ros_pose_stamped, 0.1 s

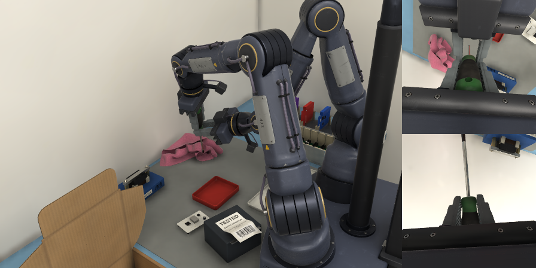R 479 -28 235, 93 7 -35, -17 95 -26, 26. L 480 -19 265, 9 -25 -96, -17 95 -26, 32. Base. Camera -238 936 939, 51 -69 -52, -82 -57 -5
right_pose: {position: {x: 0.4789, y: -0.0279, z: 0.2352}, orientation: {x: -0.144, y: 0.809, z: -0.058, w: 0.568}}
right_gripper: {position: 0.0260}
left_pose: {position: {x: 0.4805, y: -0.0193, z: 0.2654}, orientation: {x: -0.090, y: 0.987, z: -0.130, w: 0.032}}
left_gripper: {position: 0.0322}
base: {forward: 0.0000, left: 0.0000, turn_left: 0.000}

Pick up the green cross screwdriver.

right_pose: {position: {x: 0.4775, y: -0.0289, z: 0.2358}, orientation: {x: -0.143, y: 0.808, z: -0.058, w: 0.568}}
right_gripper: {position: 0.0000}
left_pose: {position: {x: 0.4792, y: -0.0202, z: 0.2663}, orientation: {x: -0.090, y: 0.987, z: -0.129, w: 0.032}}
left_gripper: {position: 0.0001}
base: {forward: -0.0066, left: -0.0092, turn_left: 0.027}
